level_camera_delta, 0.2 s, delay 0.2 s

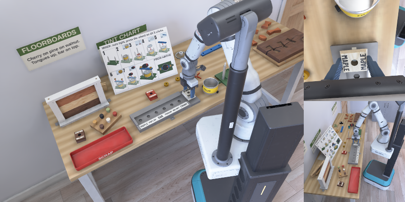R 99 1072 1035, 0 100 0, 49 0 -87, 57. Base. Camera 1119, -8 73 68, 99 10 0

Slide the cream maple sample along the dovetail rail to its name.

R489508494500500500490
